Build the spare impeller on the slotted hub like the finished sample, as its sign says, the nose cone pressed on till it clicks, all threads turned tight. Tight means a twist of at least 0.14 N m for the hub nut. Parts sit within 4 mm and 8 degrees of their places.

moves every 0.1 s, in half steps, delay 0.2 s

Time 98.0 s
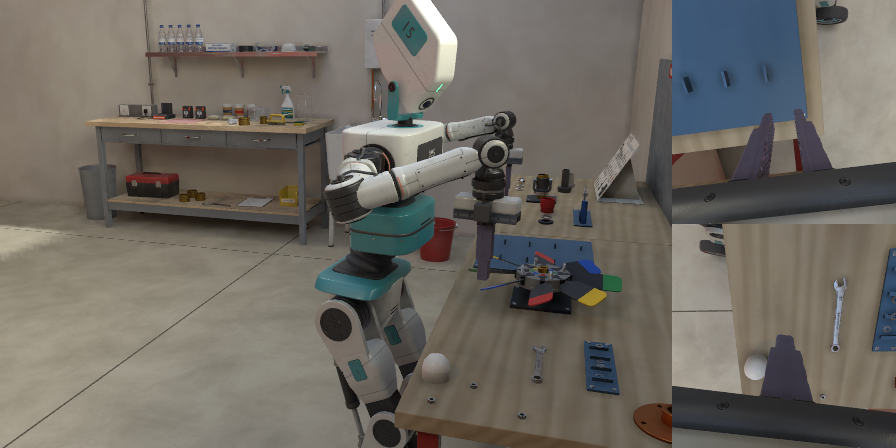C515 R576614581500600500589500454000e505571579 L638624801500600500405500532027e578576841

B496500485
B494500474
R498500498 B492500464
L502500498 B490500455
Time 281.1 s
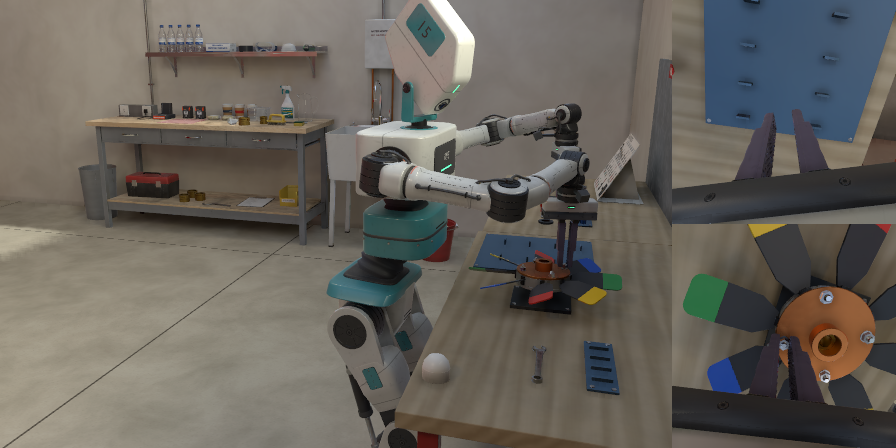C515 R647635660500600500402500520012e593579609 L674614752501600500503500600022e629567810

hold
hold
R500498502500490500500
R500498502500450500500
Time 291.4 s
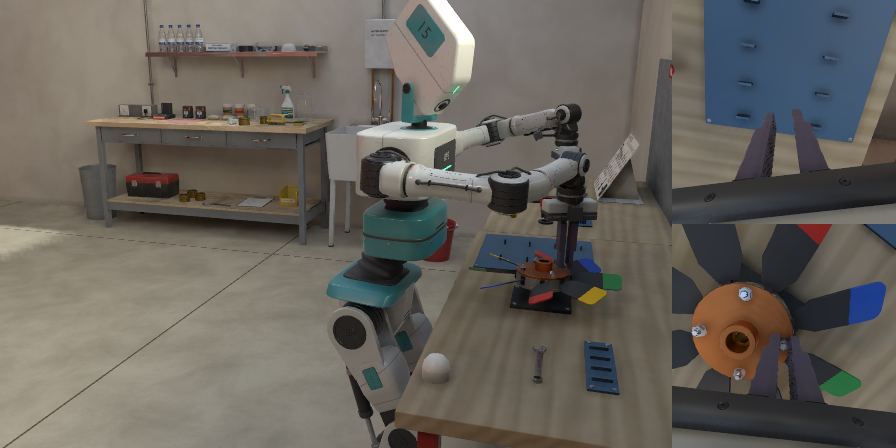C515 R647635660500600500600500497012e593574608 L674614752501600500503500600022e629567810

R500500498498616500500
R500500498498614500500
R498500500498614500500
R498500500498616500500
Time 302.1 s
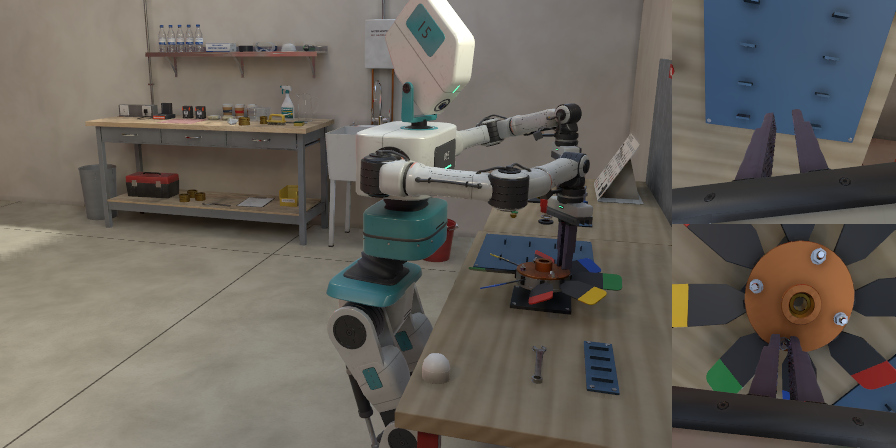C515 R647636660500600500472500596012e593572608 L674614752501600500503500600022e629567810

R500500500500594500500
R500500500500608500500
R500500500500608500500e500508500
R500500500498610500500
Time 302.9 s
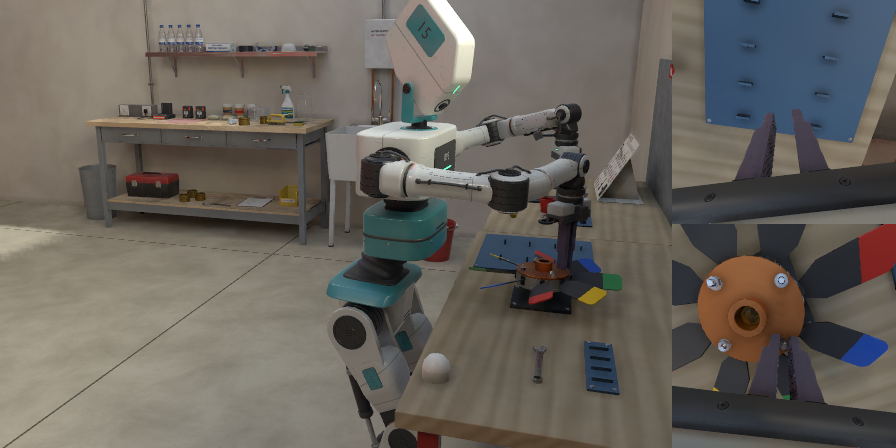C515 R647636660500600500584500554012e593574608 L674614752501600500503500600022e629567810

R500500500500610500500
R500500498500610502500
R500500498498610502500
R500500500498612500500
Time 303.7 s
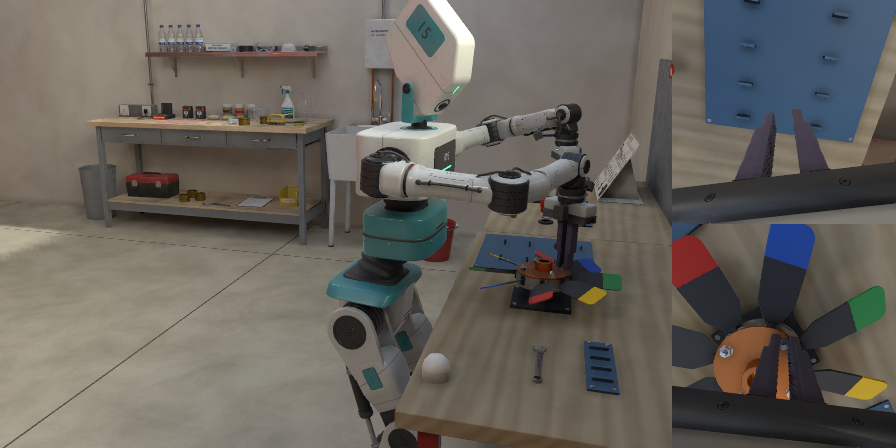C515 R647636660500600500545500411012e593575608 L674614752501600500503500600022e629567810

R498500500498610500500
R498500500498610500500
R498500500500606500500
R498500500500586502500
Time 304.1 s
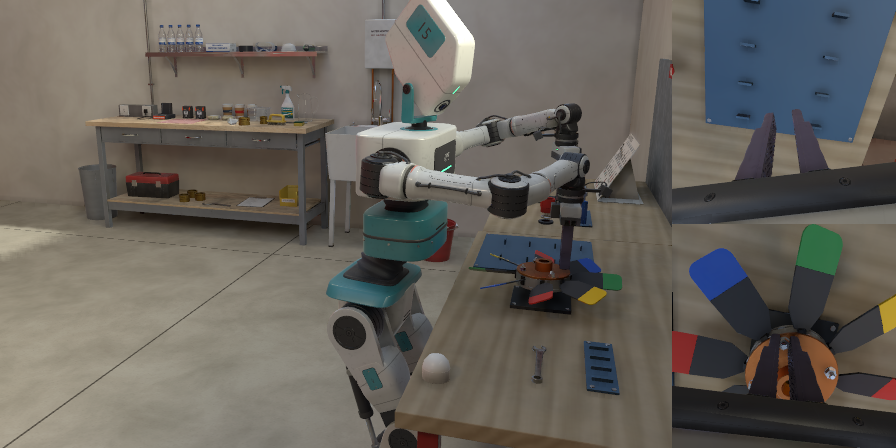C515 R647636660500600500464500407012e593576608 L674614752501600500503500600022e629567810

R500500500500566502500
R500500500498560500500
R500500500498554500500
R500500500500534500500
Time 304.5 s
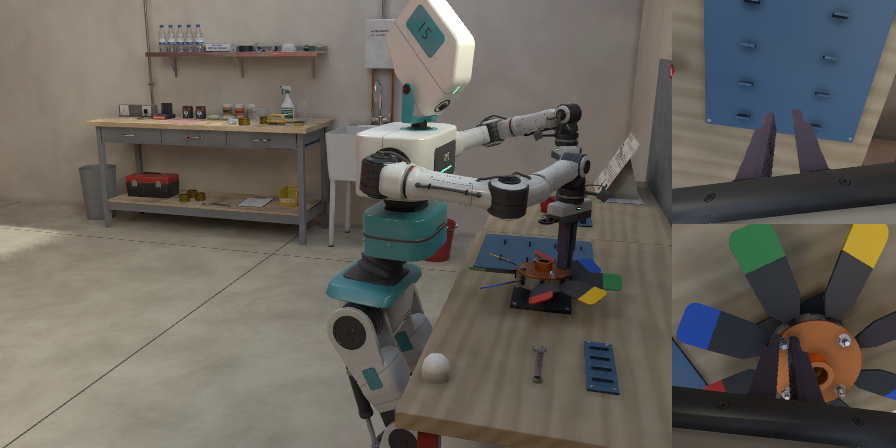C515 R647636660500600500418500443012e593577608 L674614752501600500503500600022e629567810

R500500498500514500500
hold
hold
R500500498500502500510
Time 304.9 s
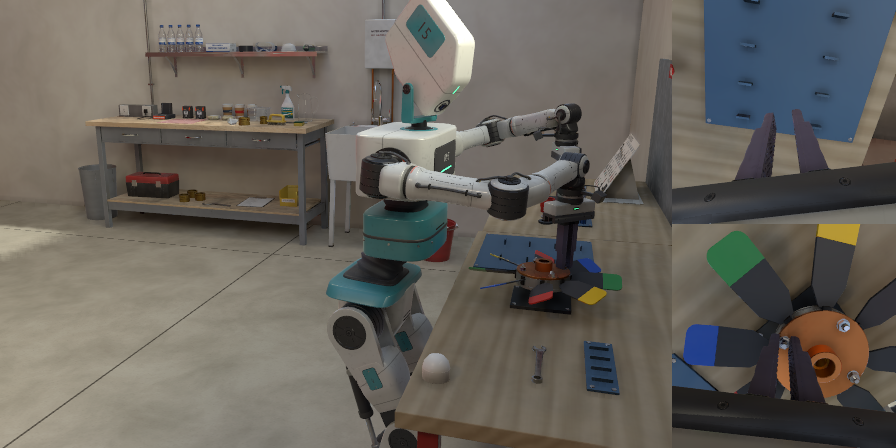C515 R647636661500600500408500461013e593578609 L674614752501600500503500600022e629567810

R500500498500502500509
hold
hold
hold
R500500502
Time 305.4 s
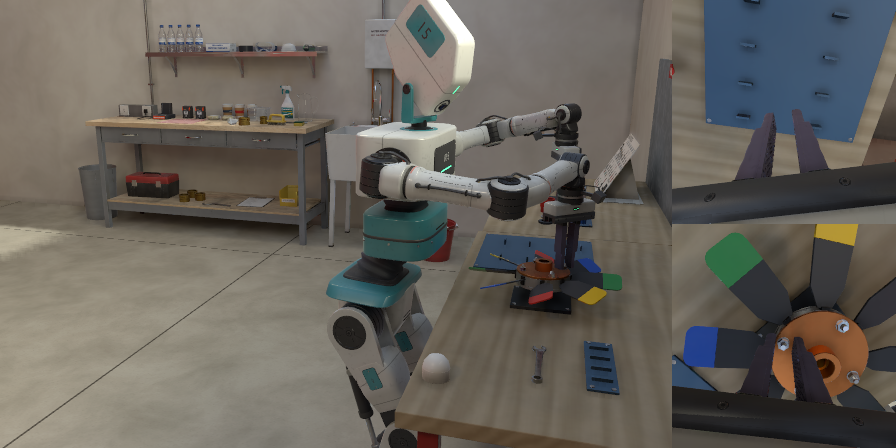C515 R647636660500600500408500462022e593578608 L674614752501600500503500600022e629567810

hold
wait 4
R498468498
R489442489500500500540
R461448459500496500540e475466452
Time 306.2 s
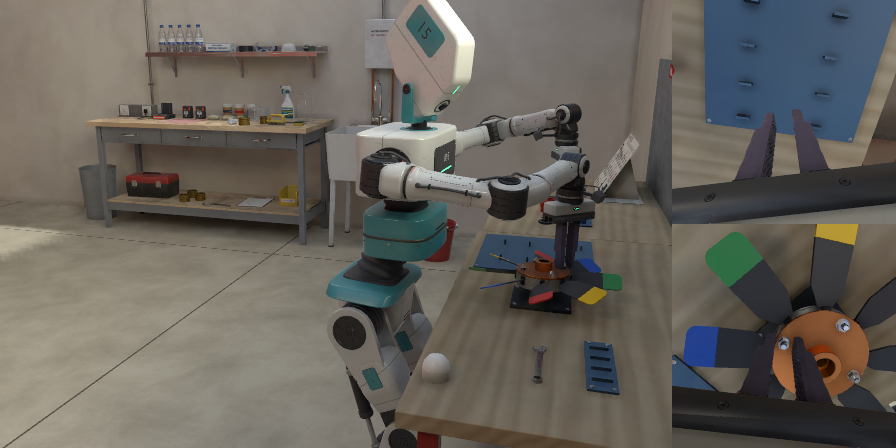C515 R647636660500600500408500462022e593578608 L674614752501600500503500600022e629567810

R431472425500492502540e446476416
R417492407500492502540
R413504406500492500526
R411510408500492502500
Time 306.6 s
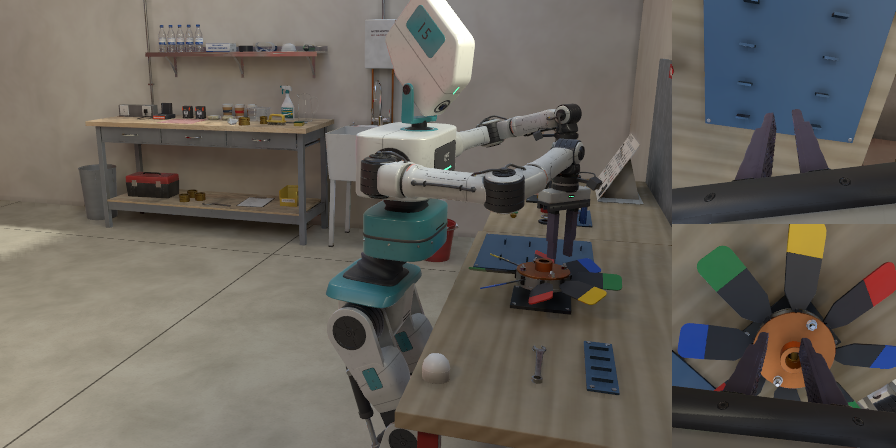C515 R639626652500600500409500459052e587572598 L674614752501600499503501600022e629567810

R411510406500492502500
R411510406500490502500
R411510406500490502500
R411510406498492502500
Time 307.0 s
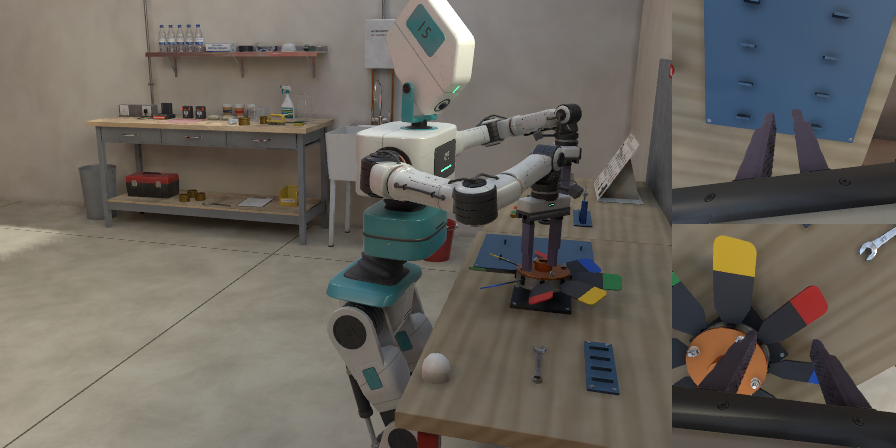C515 R620627631501600500411501454078e567574579 L674614752501600499503501600022e629567810

R411510406498492502500
R411510406500492504500
R413510408500492502500
R413510408500492502500
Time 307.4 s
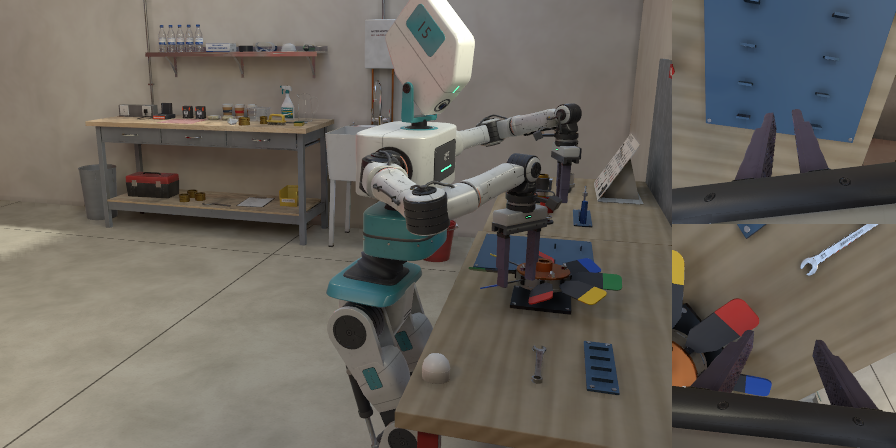C515 R600629611501600500415501448078e539575568 L674614752501600499503501600022e629567810

R413508408498492502500
R413508406498492500500
R413508406498490500500
R413508408500490502500
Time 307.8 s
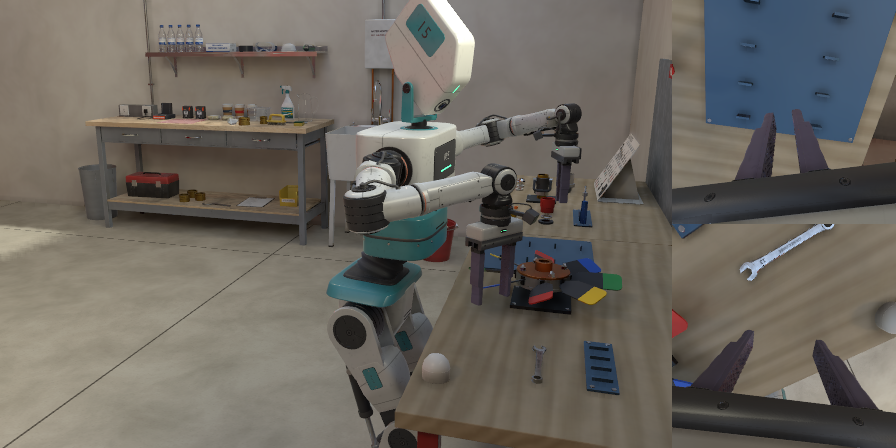C515 R581631591500600500418500443078e510573568 L674614752501600499503501600022e629567810

R415510408500492502500
R415516408498492500500
R420524415498492500500e440490536
R444536442
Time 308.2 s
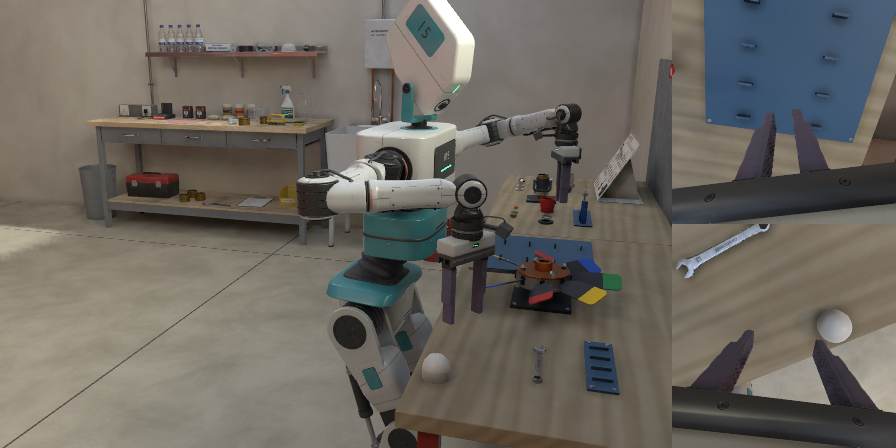C515 R562633570500600501422500437078e487568576 L674614752501600499503501600022e629567810

R472544468498496500500
R489530487
R498510496
hold
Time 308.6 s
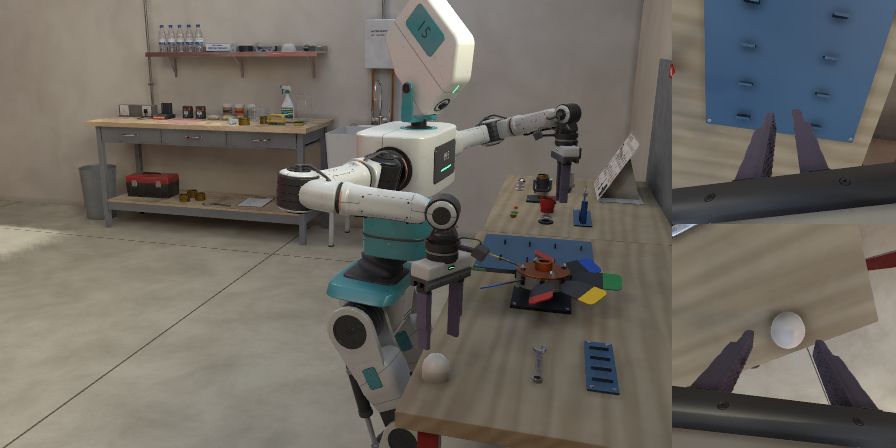C515 R549641557500600500425500434078e479566582 L674614752501600499503500600022e629567810

hold
hold
hold
R500518500
R500536500
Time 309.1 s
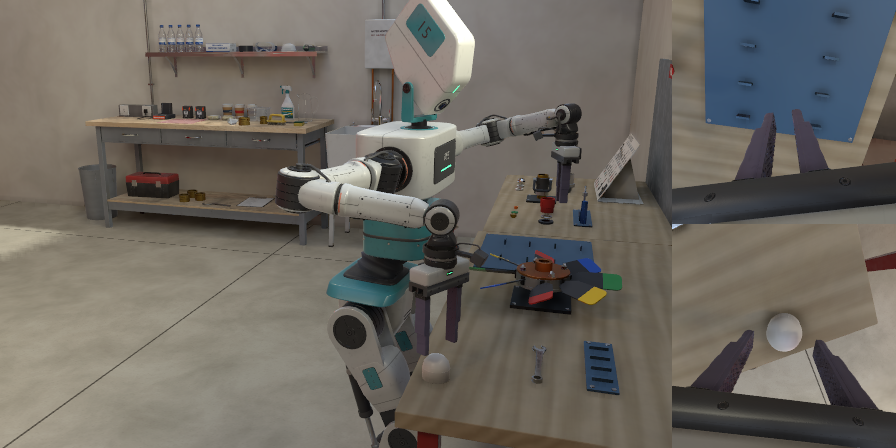C515 R549642556500600499425500434078e479566582 L674614752501600500503500600022e629567810

R500542498
R500542500
R500540500
R500536500
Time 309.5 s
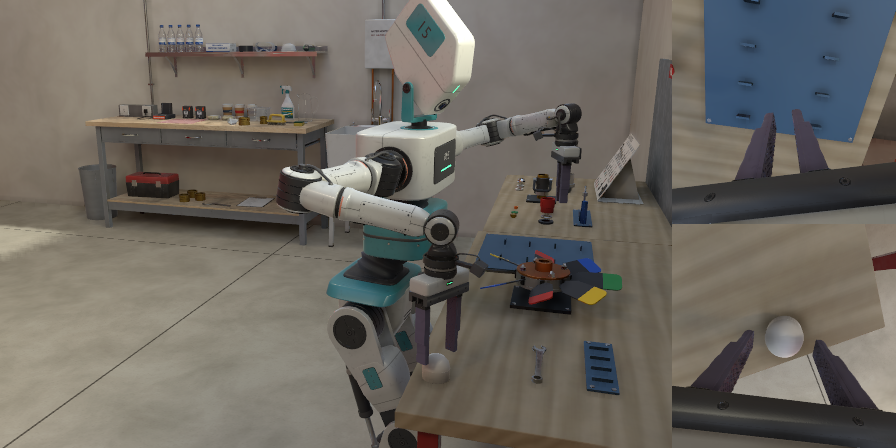C515 R549648556500600500425500434078e480566581 L674614752501600500503500600022e629567810

R500522500
hold
hold
R500500500500500500460
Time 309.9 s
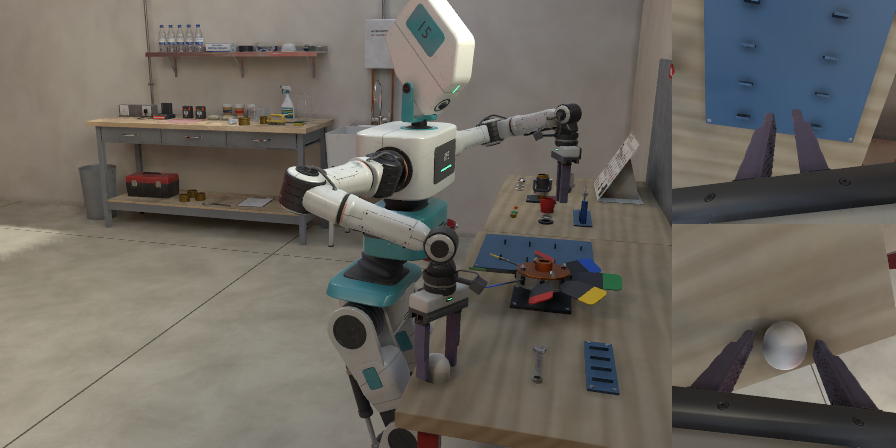C515 R549656556500600500425500433078e481566580 L674614752501600500503500600022e629567810

R500500500500500500460
R500500500500500500460
R500500500500500500460
R500500500500500500490
R500500500500500500490
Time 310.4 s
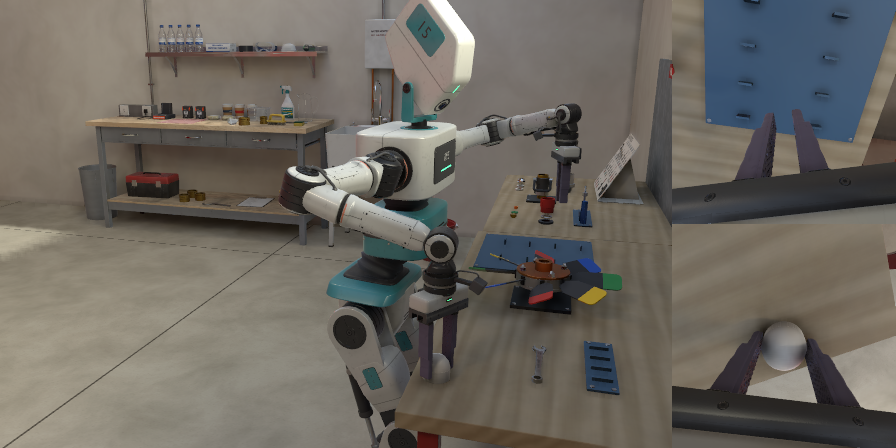C515 R549656556500600500425500434055e481566580 L674614752501600500503500600022e629567810

R500500500500500500490
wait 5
R502468502
R506438506
R518426523
R533432542
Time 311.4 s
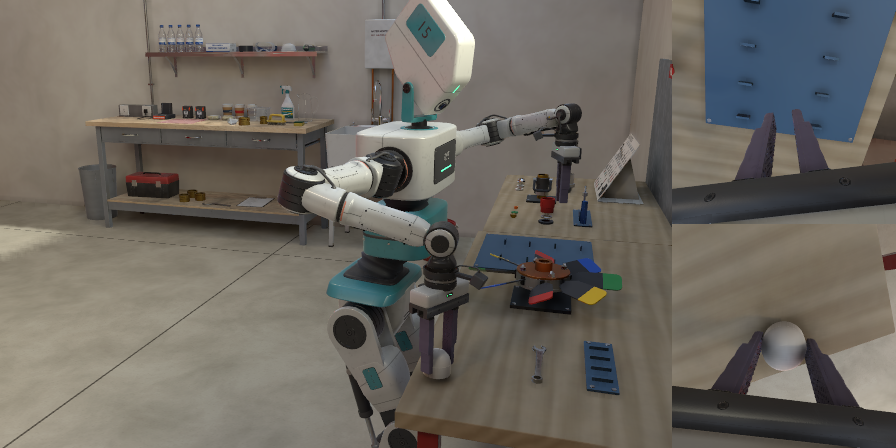C515 R549651556500600499425500434055e481566581 L674614752501600500503500600022e629567810

R546448557502498502500
R553464567
R557474570502496500500
R557480572
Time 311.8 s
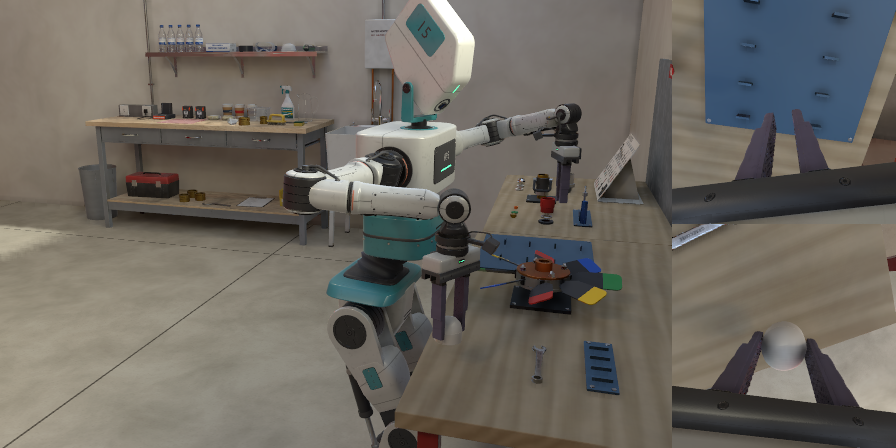C515 R557638566500600500426499433055e482566579 L674614752501600500503500600022e629567810

R557484572500498500500
R559486572500498500500
R559484572502496500500
R559484572
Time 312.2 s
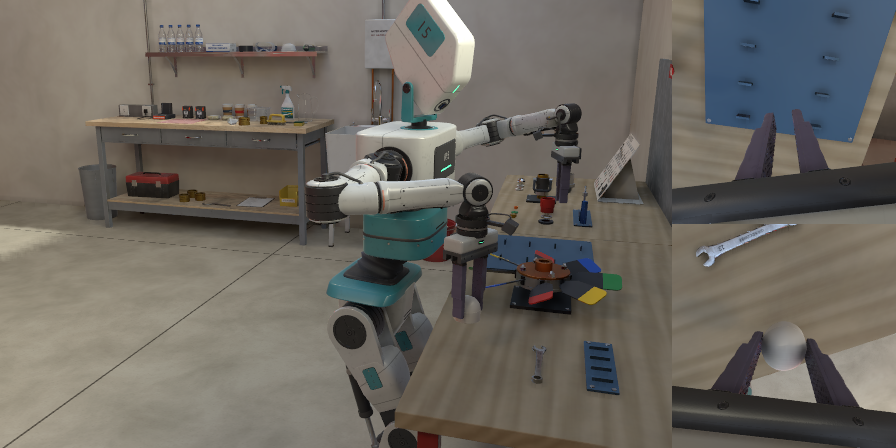C515 R570633582500600499427499432055e494570573 L674614752501600500503500600022e629567810

R559484572500498500500e593510480
R557486572500496500500e597504487
R559484572e598502493
R557484572502498500500
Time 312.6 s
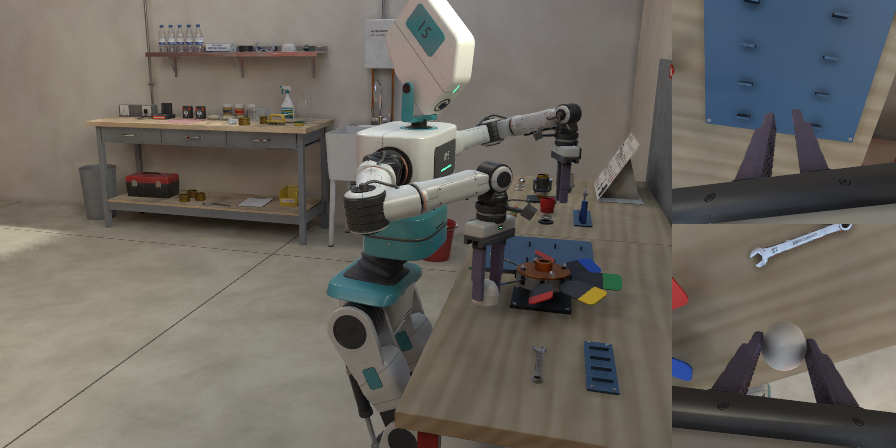C515 R583630598499600499429499430055e513573568 L674614752501600500503500600022e629567810

R559484572
R559484572500498498500
R559484572500496498500
R557484572
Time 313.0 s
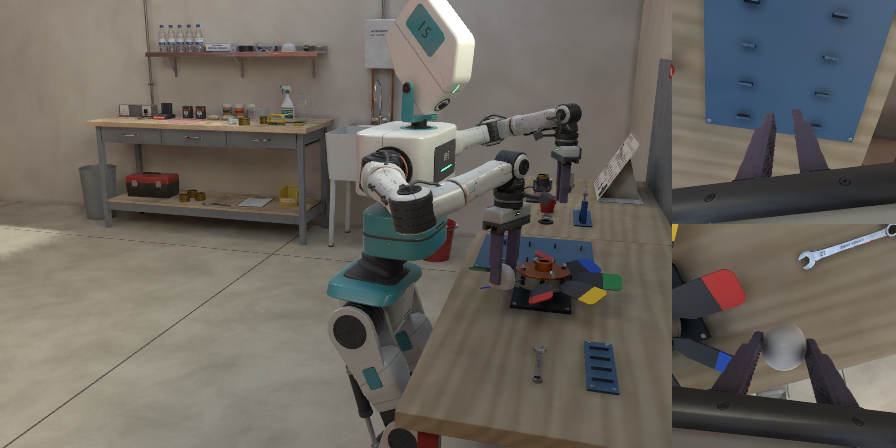C515 R596626614499600500430499429055e536574568 L674614752501600500503500600022e629567810

R557484572502498500500e591476534
R559484572502496500500e583464540 Le500502500
R559484572e582472548
R559484572500498498500
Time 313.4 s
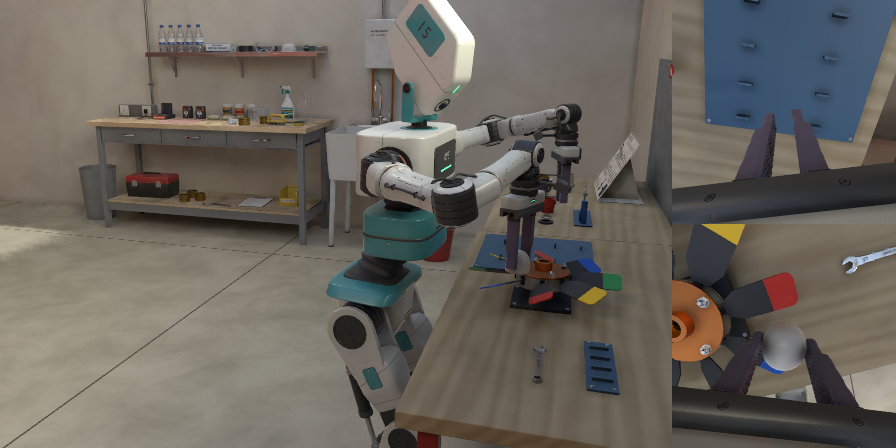C515 R609623630499600500431499427055e558572574 L674614752501600500503500600022e629567810

R559484572500498498500
R557486572500496498500
R557490572
R557498568502498498500
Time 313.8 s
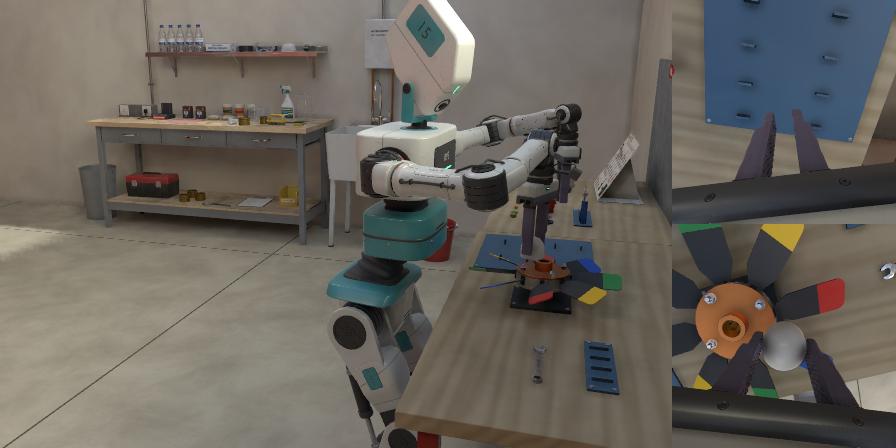C515 R622619646499600499433499426055e576567586 L674614752501600500503500600022e629567810

R542520551
R524536530
R511528511
hold
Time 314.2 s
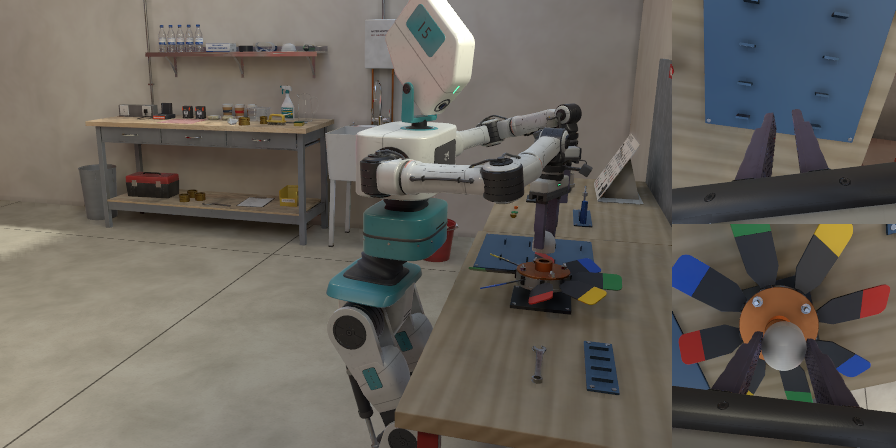C515 R632622659499600500434499425055e588566599 L674614752501600500503500600022e629567810

hold
hold
R500512498
R500522498
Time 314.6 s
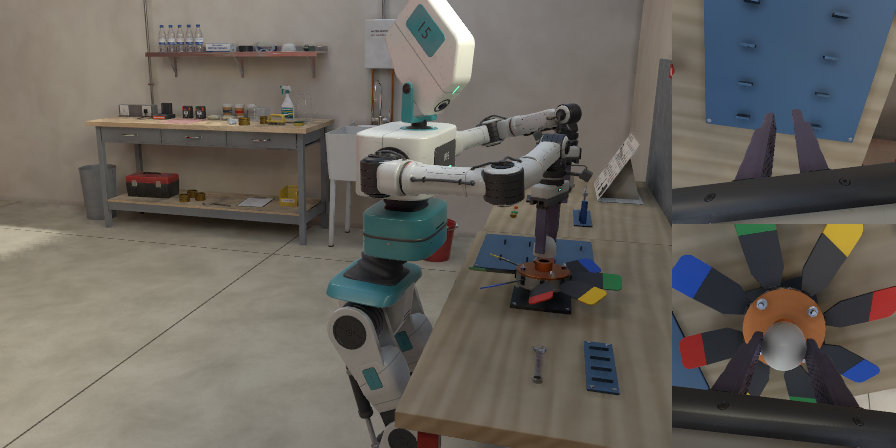C515 R633624659500600500434500425055e588568600 L674614752501600500503500600022e629567810

R500524498
R500522500
R500526500
R500530500
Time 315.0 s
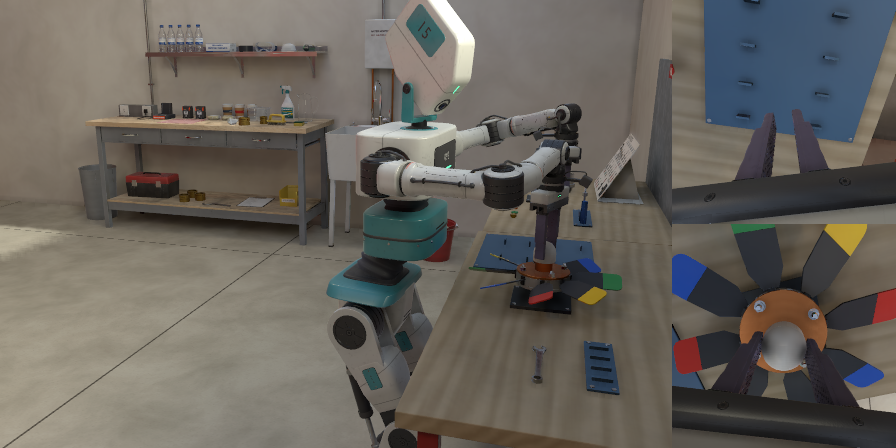C515 R633628659500600500434500425055e588570600 L674614752501600500503500600022e629567810

R500526500
R500522500
R500520500
R500526500
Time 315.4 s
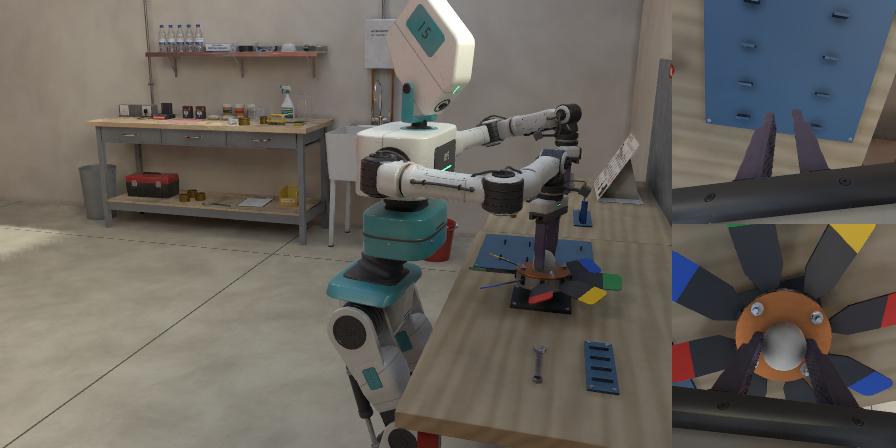C515 R633633659500600500434500425055e588573600 L674614752501600500503500600022e629567810

hold
hold
R500518500
R500510500
R500502500
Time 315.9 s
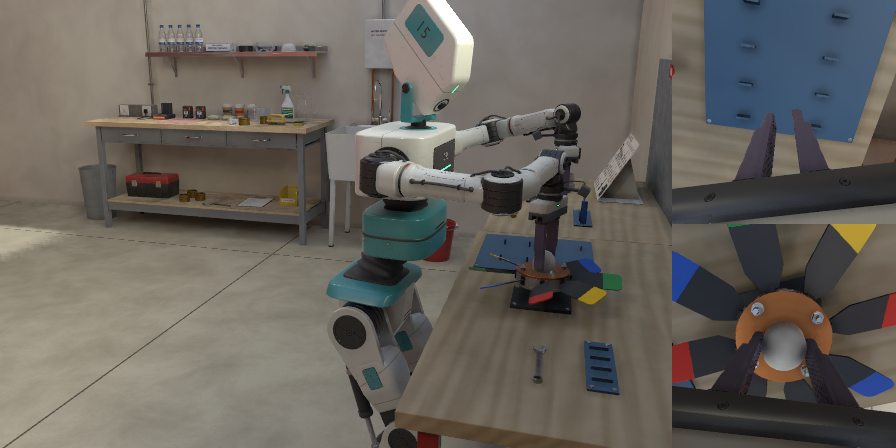C515 R633634659500600500434500425055e588573600 L673614752501600499503500600022e629567810

R500496500
R500494500
hold
hold
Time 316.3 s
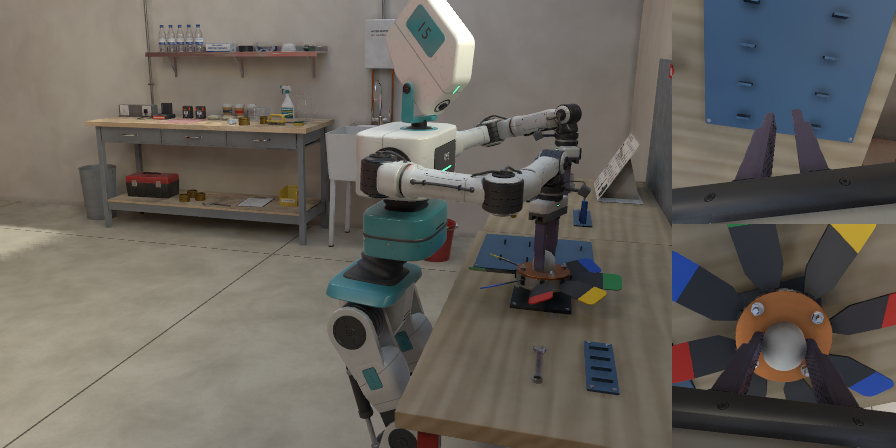C515 R633634659500600500434500425055e588573600 L674614752501600500503500600022e629567810

R500496500
R500498500500498500513
hold
hold
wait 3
